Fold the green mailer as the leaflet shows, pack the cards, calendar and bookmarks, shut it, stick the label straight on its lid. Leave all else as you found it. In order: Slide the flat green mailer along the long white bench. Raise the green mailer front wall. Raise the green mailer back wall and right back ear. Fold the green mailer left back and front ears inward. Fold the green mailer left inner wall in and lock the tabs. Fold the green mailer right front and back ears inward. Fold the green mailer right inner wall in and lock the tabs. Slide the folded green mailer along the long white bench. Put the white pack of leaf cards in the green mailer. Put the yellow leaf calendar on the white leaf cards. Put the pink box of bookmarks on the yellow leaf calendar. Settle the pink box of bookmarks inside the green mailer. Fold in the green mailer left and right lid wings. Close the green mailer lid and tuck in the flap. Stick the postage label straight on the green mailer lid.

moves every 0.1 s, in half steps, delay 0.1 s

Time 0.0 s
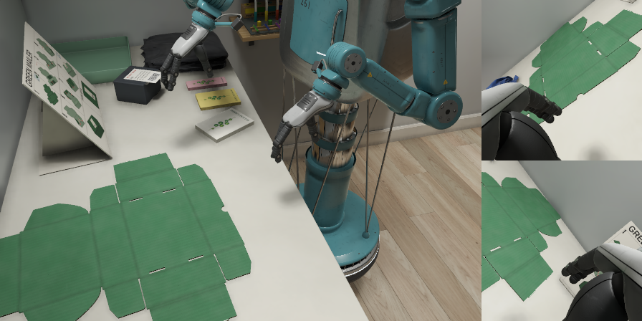C538 R464633499500600500416500445096t515488623i521606624m504606625e462600580 L529651450500600500584500555096t515512623i521394624m504394625e613637471

hold
B501503499
B502512495
B505524490
B508536486
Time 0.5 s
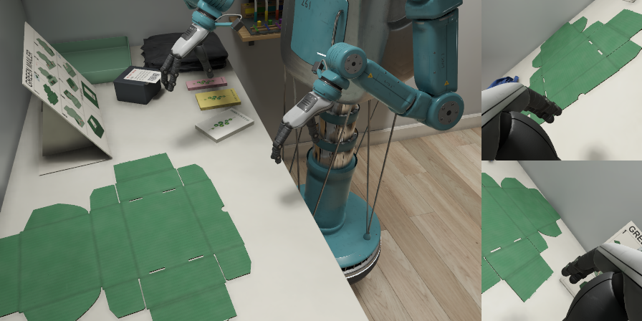C538 R465633497500600500416500446096t515488623i521606624m504606625e463600579 L529651448500600500584500554096t515512623i521394624m504394625e613637469

B510546483
B512553480
B513559477
B514562475
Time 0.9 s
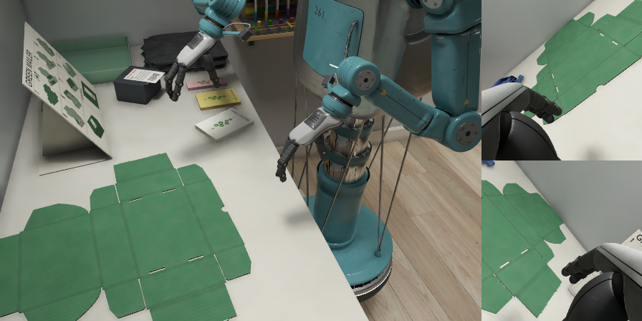C538 R470633483500600500413500451096t515488623i521606624m504606625e471600567 L531651431500600500587500549096t515512623i521394624m504394625e616637449

B514563475
B514561476
B513557478
B512550480
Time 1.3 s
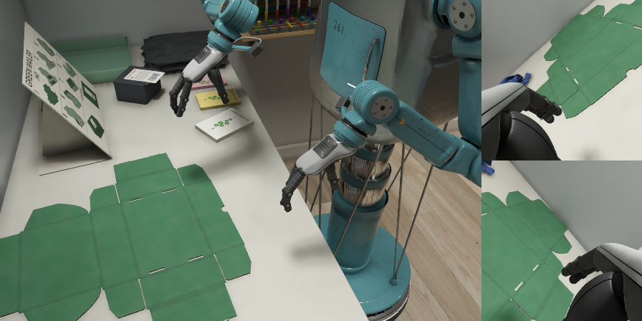C538 R475633464500600500410500457096t515488623i521606624m504606625e483600548 L533651408500600500590500543096t515512623i521394624m504394625e618637420

B509542483
B507532487
B505522491
B502510496
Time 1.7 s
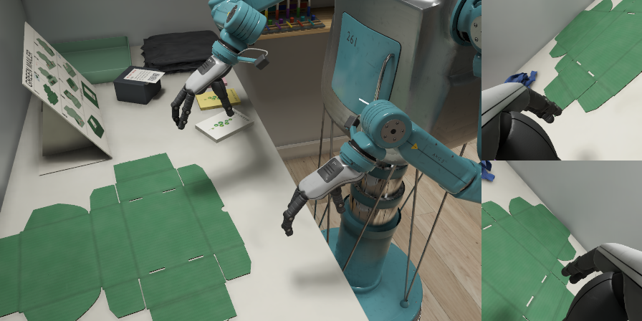C538 R478633452500600501408500462096t515488623i521606624m504606625e490600534 L532651393500600500592500538096t515512623i521394624m504394625e618637399

hold
hold
hold
hold
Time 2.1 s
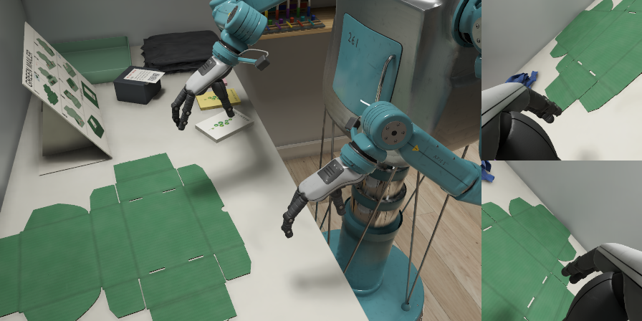C538 R478633452500600500408500462096t515488623i521606624m504606625e491600533 L532651393500600500593500538096t515512623i521394624m504394625e618637396

hold
hold
hold
R499508498e514538495 L500510500e499510506
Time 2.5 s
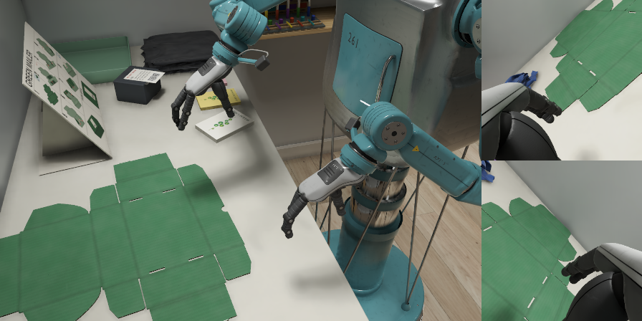C538 R478633452500600500408500462096t515488623i521606624m504606625e491600533 L532651392500600500593500538096t515512623i521394624m504394625e618637396

R499524498e531586484 L500524500e499524511
R500538500e540612477 L500536500e497538512
R500536500e542608473 L500534500e497538512
R501522502e545588470 L500522500e495528519
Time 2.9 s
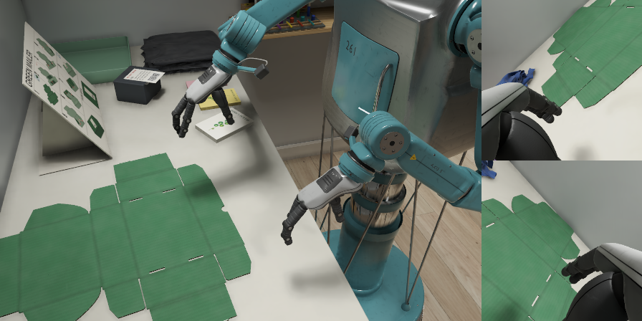C538 R478638452501600500408501462096t515488623i521606624m504606625e496614530 L532657392500600500593500538096t515512623i521394624m504394625e619642398

R501506502e539554475 Le494514525
Re520520487 L500500500
hold
hold
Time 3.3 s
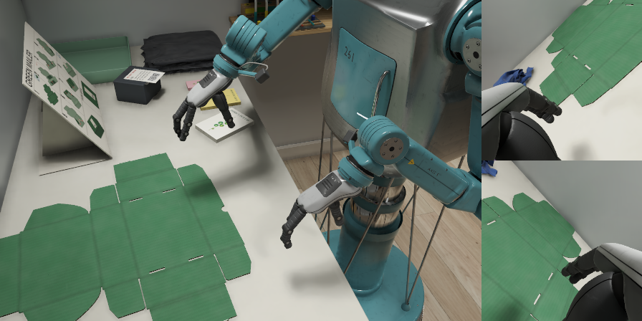C538 R478640452500600500408500462096t515488623i521606624m504606625e503627525 L532658392500600500593500538096t515512623i521394624m504394625e618646402

hold
R479510512 L473502488502500499500
R456520524500500497500 L444502473500500497500
R431532535504502495500 L415502459501500494500
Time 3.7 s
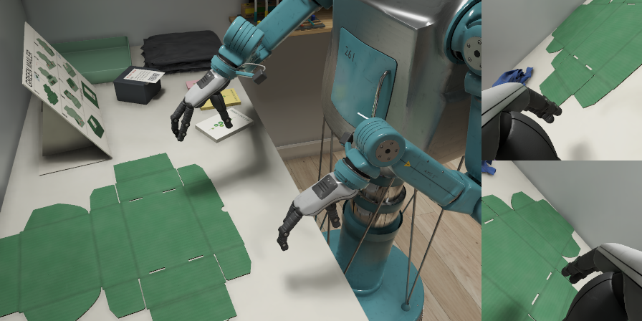C538 R475641453500600500408501462096t515488623i521606624m504606625e503627526 L529658390501600501593499538096t515512623i521394624m504394625e616646401

R418538541504500495500 L399502454504500495500e392494452
R413542545501500494500 L390502449502500496500e392482439
R410542547501500494500 L388502447501500494500
R408542548502502496500 L388502447502500496500
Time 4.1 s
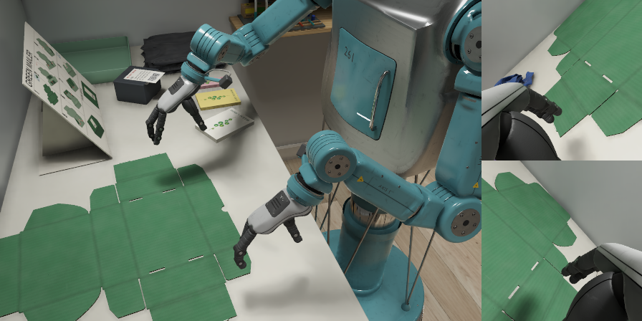C538 R458649462505600502408506462096t515488623i521606624m504606625e502625534 L508659380505600502592495538096t515512623i521394624m504394625e594645392

R407542547502502496500 L387502449502500496500
R407546537502500496500 L388508450502502496500e406448464
R407550524502500496500 L391516450502500496500e412440462
R411550503 L396530451e419442477
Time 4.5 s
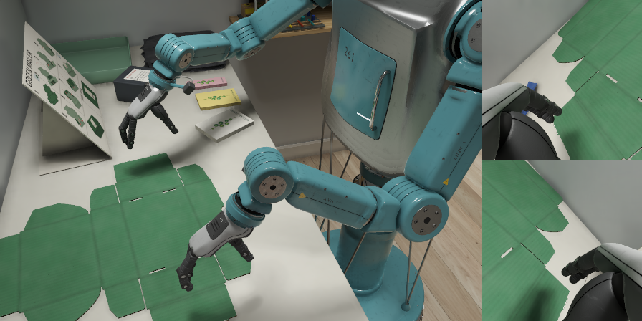C538 R438659470509599504408510463096t515488623i521606624m504606625e499621537 L484660370510599504592489537096t515512623i521394624m504394625e572636384

R421550486 L404542461e428442485
R438540479 L424542470e443450491
R457530480 L449534476
R477516487 L473520488
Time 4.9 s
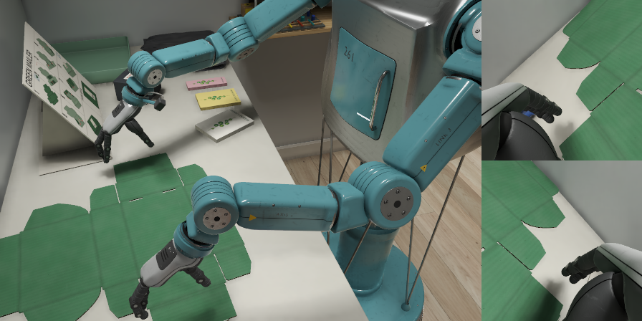C538 R423668468510599504408511463096t515488623i521606624m504606625e495617526 L466668362511599504592488538096t515512623i521394624m504394625e556624380

L490508497
hold
hold
R502530499 L503530500
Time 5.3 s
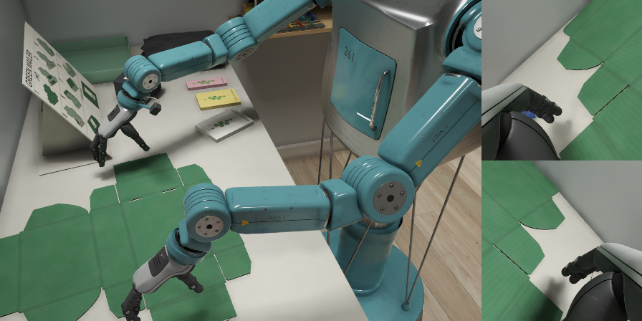C538 R421669467510599504408510463096t515488623i521606624m504606625e494616522 L464669361510599504592489538096t515512623i521394624m504394625e553621381

R503556500 L506558501
R504562502 L507564502
R504548502 L507550502
R518530507 L516528508
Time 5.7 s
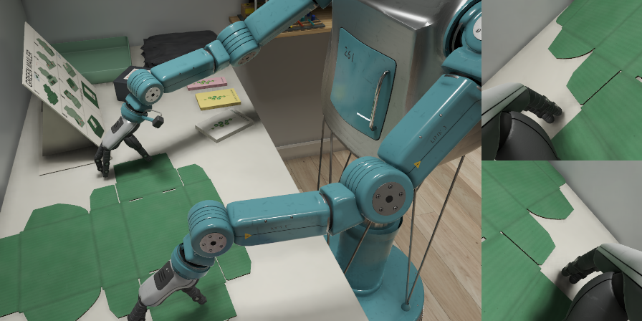C538 R422679467509599504408510463096t515488623i521606624m504606625e495618520 L465679361509599504592490538096t515512623i521394624m504395625e553623382

R533520513 L533522513
R544516514 L541518514
R554514514502502493500m501492503 L550516512502502493500m501508503
R565512515m501490503 L557514512m501511503
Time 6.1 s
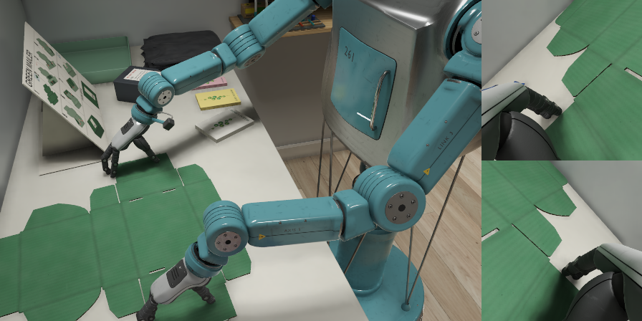C538 R427680469506600503407507463096t515488623i521606624m504614623e499622525 L470680363507600502592493538096t515512623i521394624m504385623e559628382

R575512518502502493500m501488503 L564514511504502492500m500512504
R583512519502504493500m501486503e534522554 L571514513504504492500m500514503
R590512521m500486503 L579514514m500515504
R598512523504504492500m500487503 L585514515504504492500m500515503
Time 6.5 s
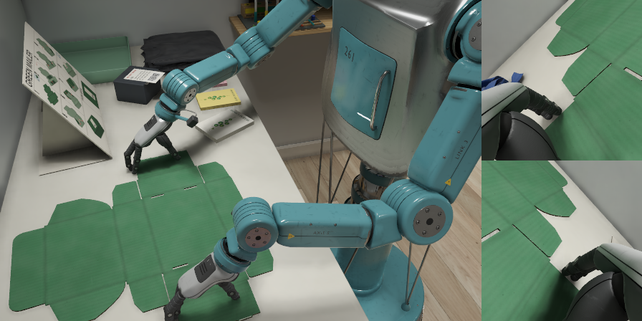C538 R442680472506600502407507465096t515488623i521606624m504610624e506628536 L482680365506600502593494535096t515512623i521394624m505388624e572635381

R602514524503504490500m500488503 L589514517503504490500m499514503
R608514525503504490500 L592516517504504489500m499513502
R611514526503504490500 L595516518504504489500m499512502
R612514524504506492500 L597516518503504490500
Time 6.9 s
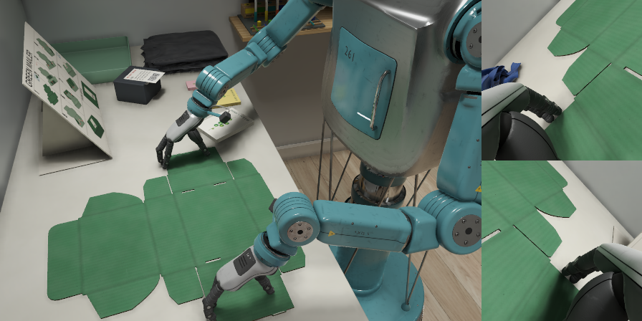C538 R462680477506600502406506467096t515488623i521606624m504607625e516632548 L499680368506600502594494532096t515512623i521394624m504393625e589639380

R612514524m500490502 L596516519503504490500
R612512524503504490500e548504539 L593514519505504491500
R607512524503504490500e545502536 L593514519505504491500
R601512523503504490500e545502529 L587514518503504490500
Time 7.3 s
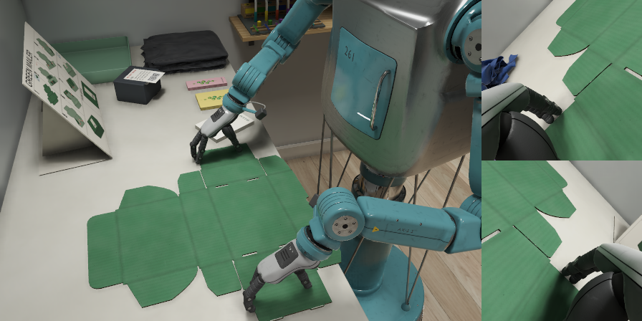C538 R484680482506600502405506471096t515488623i521606624m504606625e527634557 L517680372506600502595494529096t515512623i521394624m504395625e607640379

R597512521503504490500e545502526 L582514518503504490500m500509502
R589512520503504490500 L575514515
R580512519503504490500 L568514513504502489500
R571512516 L561514513504502489500m501509502
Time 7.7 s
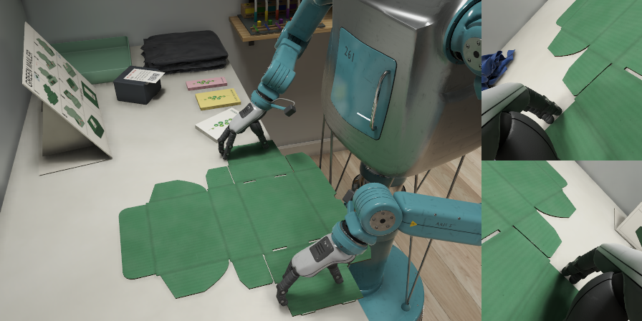C538 R501680486506600501404506473096t515488623i521606624m504606625e536634563 L532680375506600501596494527096t515512623i521394624m504395625e624637380

R561512513504502492500 L551514511503502490500m501509502
R539512508m501491501 L536514507
R518508504 L518510504m500509502
R503492500 L503496500
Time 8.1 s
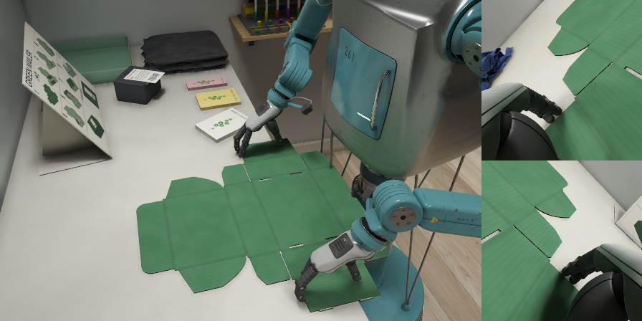C538 R510680488506600502404506474096t515488623i521606624m504605625e543634566 L540680377507600501596493526096t515512623i521394624m505394625e632633380

R496476498501498492500t500502501i500497501m500493501 L491480502504504492500m500508502
R500474487492484503500t500508501i500492501m499502499 L473478518503520498500
R511486479485468514500t500511501i500489501m499505499 L455486537501538502500m500495499
R522494473478456520500t500513501i500487500m500505499e494460548 L443494554498554504500m500492498
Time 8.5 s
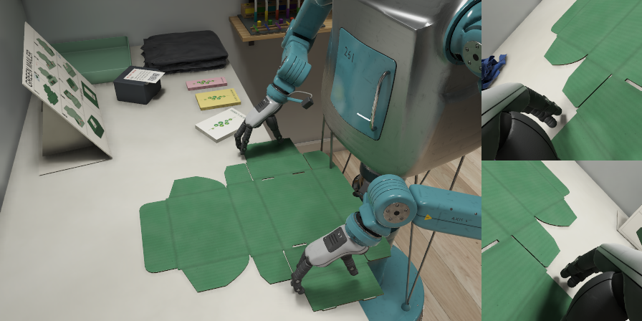C538 R511676486506600500406505467094t515491624i521600626m504600626e542633567 L537677379509600502598491516096t515512623i521394624m504402627e629634377

R524494469473448524500t500510501i500489500e489452551 L435494563499562506500
R527494466471444525500i500488500e491454547 L431496564501566507500
R527494466472444526500t500503498i500488500e491458537 L431496564501566507500
R527494466472444526500t500507499i500488500 L430496567499566508500
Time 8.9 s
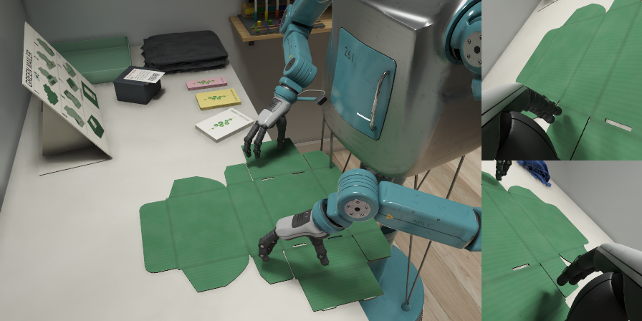C538 R515675478492598480426481436076t515503625i521585625m504604625e540625576 L523676392505600497596495472096t515512623i521394624m504394625e615634371

R526496468471444525500t500509499i500495500 L430496567499566508500
R524498469471446525500t500511500i500496500 L433496564501564507500
R522496470473448524500t500499500m500499500 L437494559501560507500
R520498474478456520500t500506500i500492499m500494501 L447496549501552507500
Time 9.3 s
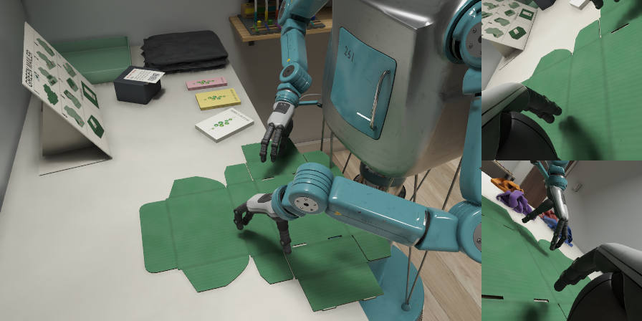C538 R520673471486589457461455420062t515513624i521577625m504604625e539620580 L508675405498600496572499431096t515512623i521394624m504394625e595634369

R515498481484466515500t499500500i500499500m500497500 L458498537501540507500
R509500488492480509500t500503500m500493500 L476498521501522504500
Rt500503500m500490500
Rm500488500 L501500502
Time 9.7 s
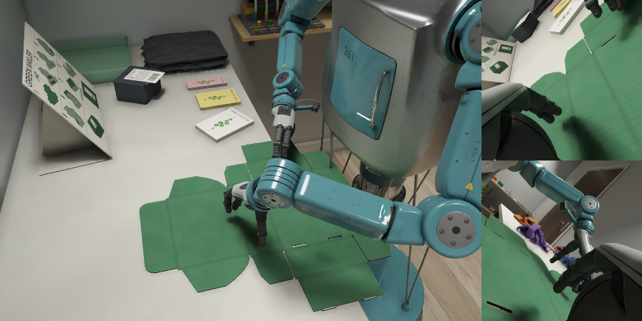C538 R523673467488583446483444419057t515514624i521574625m504598625e539621580 L500674412493600497554501416096t515512623i521394624m504394625e582633371

Rt500503500m500488500 L501500502500500500500
Rt500502500m500488500 L500500500
Rm500488500
Rt500508499i500495499m500498500
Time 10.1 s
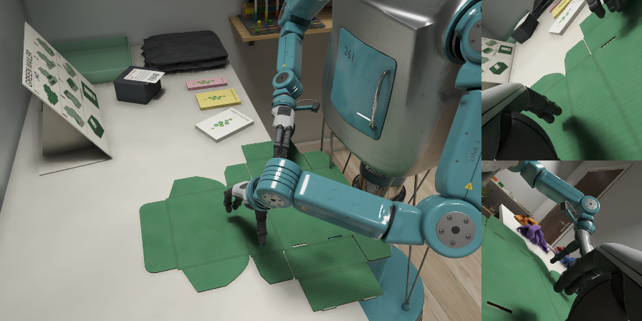C538 R523673467488583446483444419046t515518624i521575625m504582626e539621580 L500674412493600497553501416096t515512623i521394624m504394625e582633372

Rt500501500i500501500m500499500 B497502498
Rt500501500i500499500m500498500 B488508494
Rt500497501i500503501m500495500 B476516487
Rt500498500i500501500 B465525481
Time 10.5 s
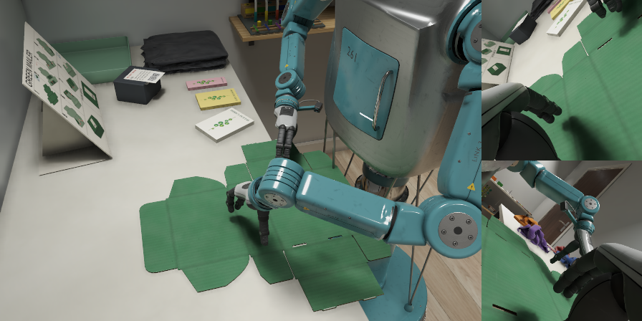C538 R526673467488583446482444419041t515520624i521574625m504578626e542621580 L503674413494600497553501415096t515512623i521394624m504394625e583633371

B458531477
B454534475
B454534475
B458530477
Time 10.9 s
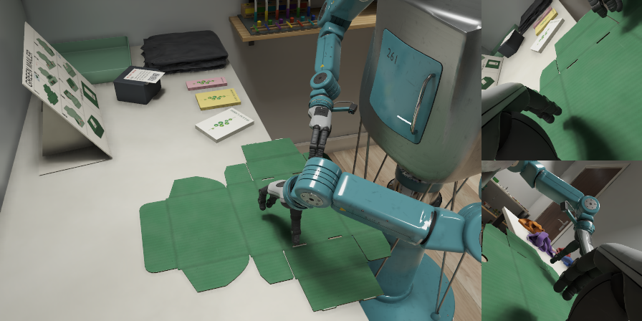C538 R549673466484583447476444420042t515519624i521575625m505575625e570621577 L521674413493600498546501411096t515512623i521394624m504394625e597633367

R500500500 B466525481
B476517487
B489508494
hold
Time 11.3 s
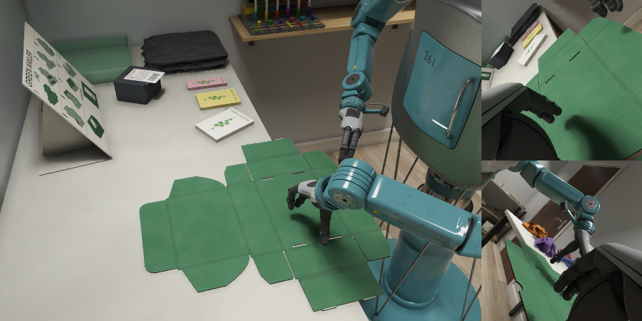C538 R565673464481583448472444422042t515519624i521575625m505575625e595621574 L535674413493600498542501409096t515512623i521394624m504394625e609633362

hold
hold
hold
hold
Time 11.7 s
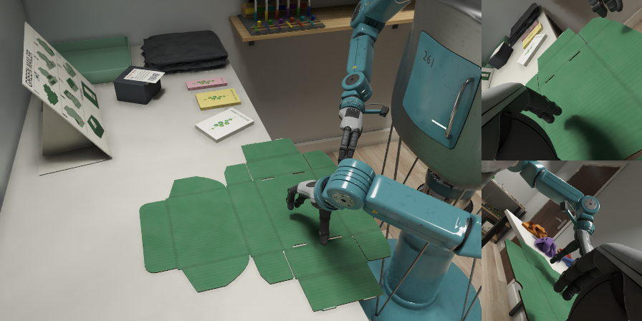C538 R564673464481583448472444422042t515519624i521575625m505575625e595621574 L534674413493600498542501409096t515512623i521394624m504394625e609633362

hold
R499522493 L498526494
R501542484 L497552490
R500552487 L497558490
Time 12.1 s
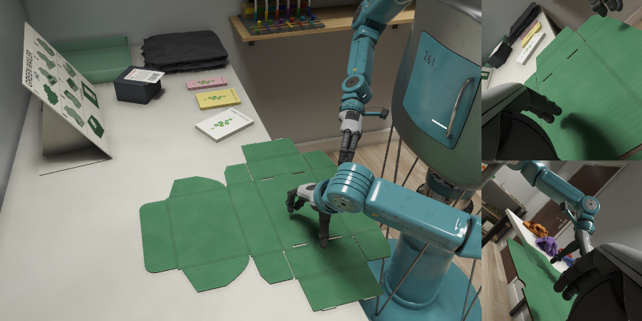C538 R564676463481583448472444422042t515519624i521575625m505575625e596622573 L534677412493600498542501409096t515512623i521394624m504394625e610633362

R498548494 L497546492500502500500
R489534493 L501538492
R477518487 Lm498498501
R471502485 Lt498497501m498497501
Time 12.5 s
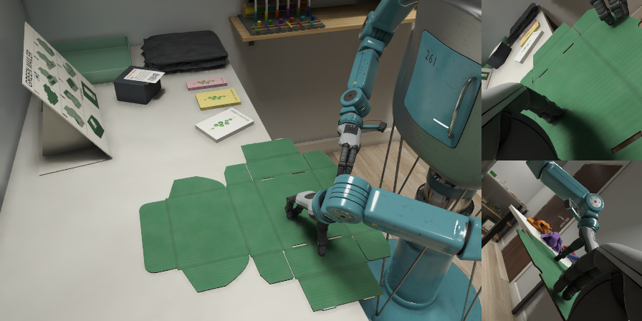C538 R563684461481583447473444422042t515519624i521575625m505575625e600628567 L533681412491600500541503409096t517515622i521394624m506396624e610634363

R472488484499502498500 Lm497496502
R477474487500508500500 Lt498496501
R483462488502514499500 Lm497496502
R478454482508520497500 Lt497496501m497495501
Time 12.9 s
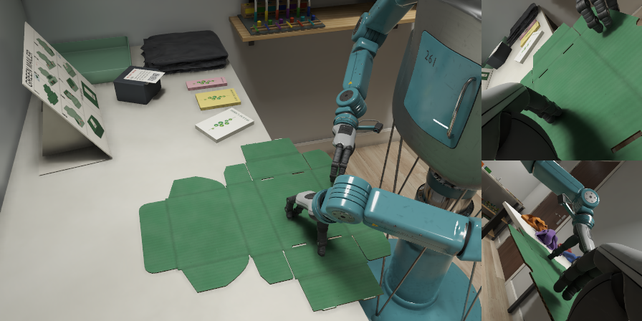C538 R559681459479583448469444423045t516516624i521575625m505575625e595629566 L533681412491600500541503409096t516514622i521394624m505396625e610634363

R472452474515524493500t498504500 Lt497495501m497495501
R465454471521524488500t498506500e414492478 Lm498495501
R461458469522524486500t498508500e419500464
R456464469522524486500t498510500 Lm499495501
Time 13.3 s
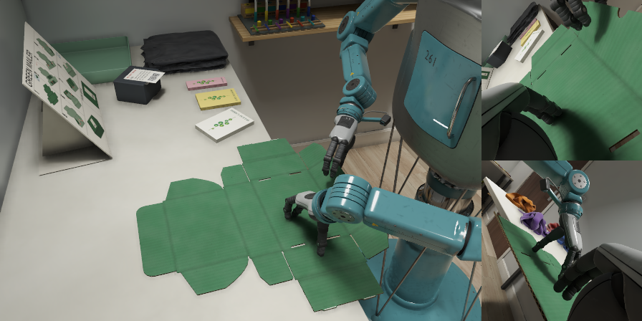C538 R554672455477589462453455424048t516513625i521575625m505575625e583627564 L533681412491600499541503409096t516513622i521394624m503395625e610634363

R451470470522522486500t498510499 Lt497495501
R445480472521514484500t499510499 Lm500494501
R442488474519508485500t499510499
R440498478519504485500t499511499
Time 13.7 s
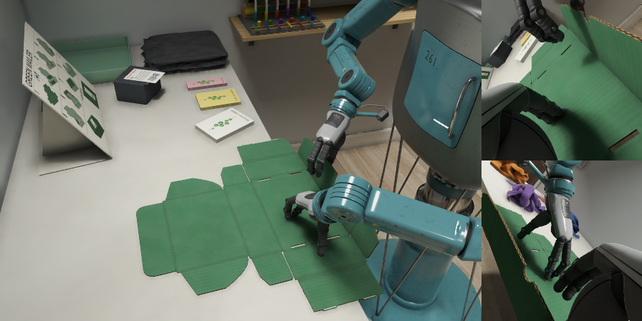C538 R545668450483596478439473425045t515515625i521575625m505575625e571629553 L533681412491600499542503409096t515513622i521394624m503394625e610634363

R443506478517500487500 Lt497495501m501494500
R449512484513500490500t500510499
R457514487t500510498 Lt497494501
R467512490
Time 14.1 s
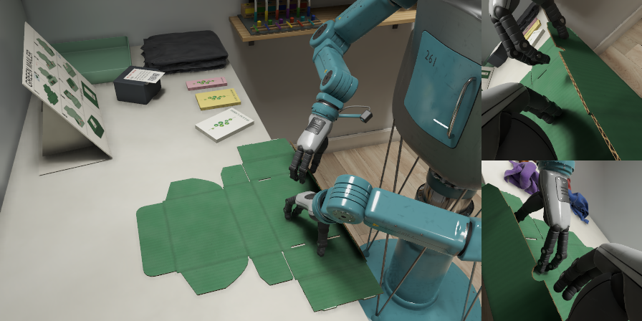C538 R536669447491599489437486424042t515518625i521575625m505575625e561627544 L533680411491600499542503409096t516512623i521394624m504394626e610634363

R475510494500500500500
Lt497495500m501495500
R494502499t499505499
R508494501t498505499
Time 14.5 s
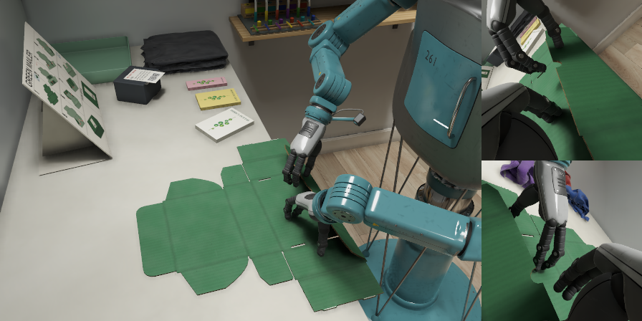C538 R533670446491599490437487424039t516521624i521575625m505575625e559627543 L533680411491600498542502409096t516512623i521394624m504393625e610633363

R522486506498500501500t498504500 L503540498499502496500t495494501
R533486510492500506500t498503500e520504525 Lt496494501
R541490514486500511500t499501500 Lm501496501
R547496514483500513500
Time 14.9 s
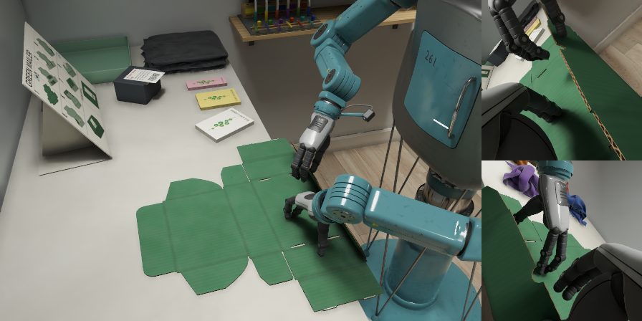C538 R539667448488598486437482424036t514524624i521575625m505575625e561628545 L533681411491600499542502409096t516512622i521394624m504393625e610634363

R544500514484500512500t500498500 Lt495493501
R526502508489498509500t500498500 Lm500496500
Rt500497501
R497504500500500500500t500497501
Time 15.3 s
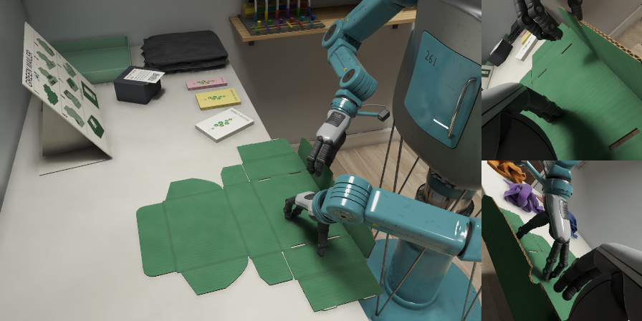C538 R546667450481595477439470426038t514522624i521575625m505575625e571630552 L533680411491600499542503409096t516512622i521394624m504393625e610634363

Lm500497501
Rt501498500
Lt495494501
hold
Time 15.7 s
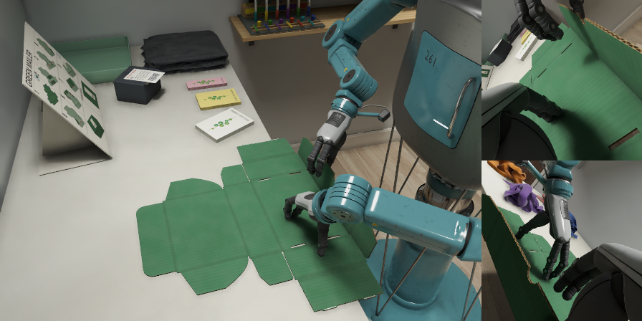C538 R546667450481595477439470427042t515518625i521575625m505575625e571630552 L533681411491600498542502409096t516512622i521394624m504393625e610634363

R493502498 Lt494493501m500497501
R490502497 L505538496m500497501
hold
hold
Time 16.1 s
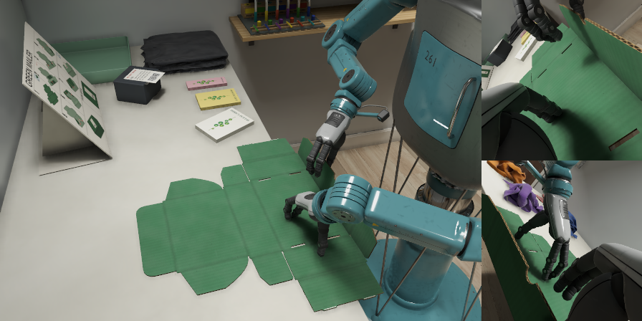C538 R546667450481595477439470426043t516517625i521575625m505575625e571630552 L533681411491600499542503409096t516512622i521394624m504393625e610634363

Rt499502499
hold
Lm500498501
Rt499502500
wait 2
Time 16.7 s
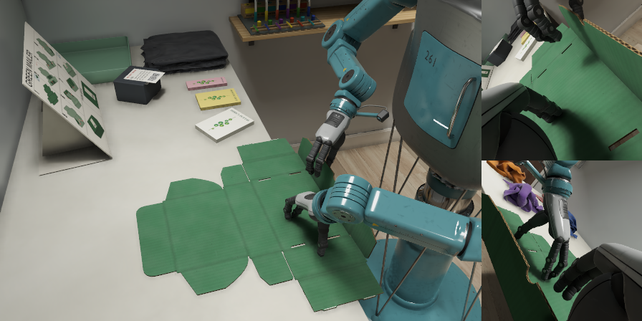C538 R546667450481595477439470427042t516518624i521575625m505575625e571630552 L533681411491600499542503409096t515512622i521394624m504393625e610634363

Lm501498501
Rt499502500
R497490500503504498500t499497500i500505500m500505500
R497462502507512492500t498495500 Lt494493501
R489442511505520484500 Lm501499501
R465450530496530472500t499491500i500507500m500507500
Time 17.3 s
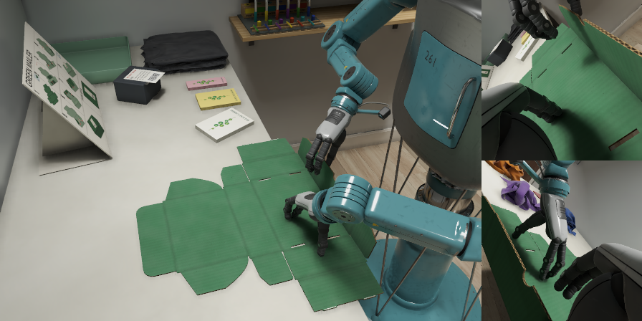C538 R546663450482596480436473428048t515516624i521578625m504579626e570630551 L533681411491600499542503410096t515512622i521394624m504393625e610634363

R441468545487538464500t500492500i500508500m500507500e481470527
R426484555479540460500t501494500
R420492557474540460500i500503500 L505528496
R418498558471540459500 L505504496
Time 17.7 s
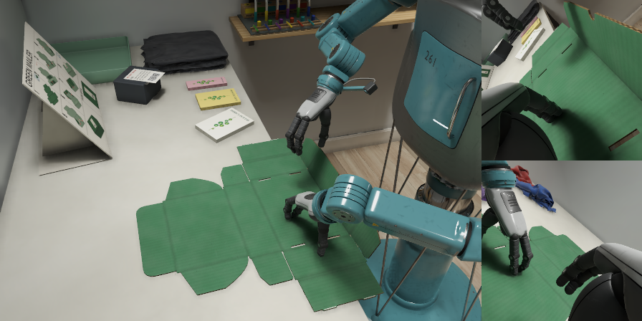C538 R536655458499597474415486449064t514507624i521586625m504586626e566625555 L533681411491600499543503410096t515512622i521394624m504393625e610634363

R418498558472540461500 L505480506498496497500
R423496560472540461500 L503464530496480501500t498498501m501501501
R428498558474540460500 L504460548495466506500t504503501m500502500
R430504549474538457500 L504478558493458508500t505505500
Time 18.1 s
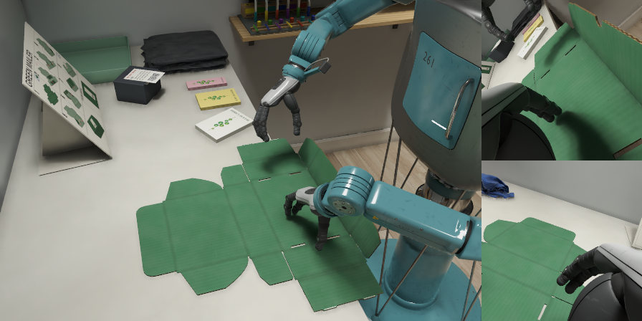C538 R520654470517587453403506477065t515507624i521587625m504587626e567617565 L533677413492600496548500412096t510506623i521394624m505392626e611634363

R431510538473534455500 L504492558493454508500t505505499m499501499
R435514527473530452500 L504498558492454509500
R442520520474528450500 L503506553493456511500t501502500
R445524514474526450500 L501524544495464509500
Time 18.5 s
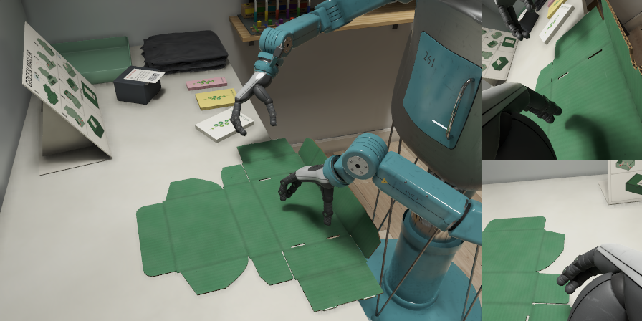C538 R506655477528568432407536497065t515507624i521587625m504587626e565615565 L534674425489599488573500432096t515511623i521394624m504394625e614641374

R447526510474524450500 L500538530496474505500e513514540
R447524510474524450500 L499542516e505502509
R449530509476524450500 L500536503e502500496
R454540506479522456500 L500522497e502500496
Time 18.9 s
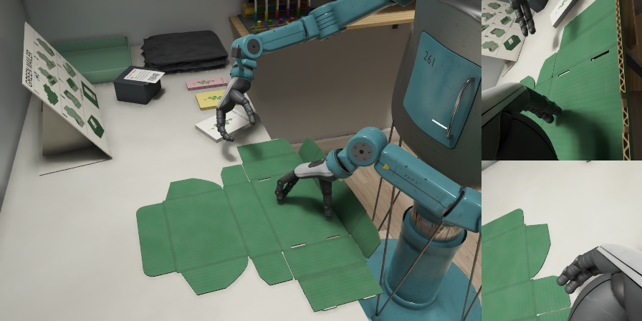C538 R495658479535540416427568502065t515507624i521587625m504587626e559618557 L534680432488598483585502448096t515512623i521394624m504393625e617644383

R466548499483518465500 Le503500498
R484554489491510482500 Lm501500500
R497548487 L502514496t501498501
R501528492
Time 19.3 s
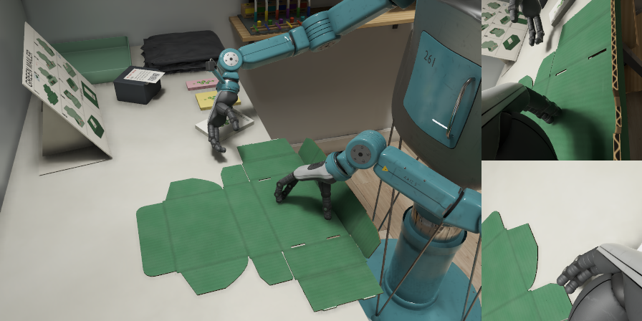C538 R488666478533520408447585500065t515507624i521587625m504587626e554621545 L534681432487598484585502448096t514514622i521394624m503394625e617644383

Lt501497501
R500502500502500499500 Lt502497501
L502514496499500498500m502500501
Lt502497501
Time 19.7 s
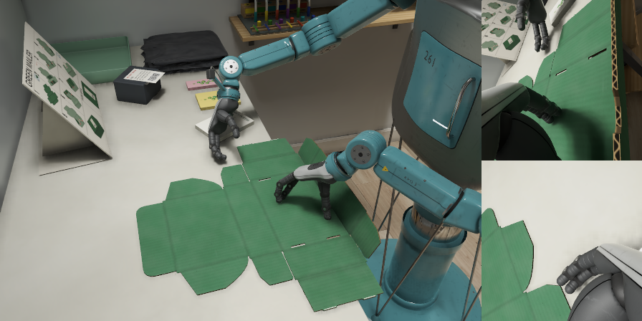C538 R488670477533520408447585500065t515507624i521587625m504587626e554622543 L534681432487598484585502448096t514513622i521394624m503394625e617644383

hold
Lt502496502
Lt503496502
R501500502 Lm501499500
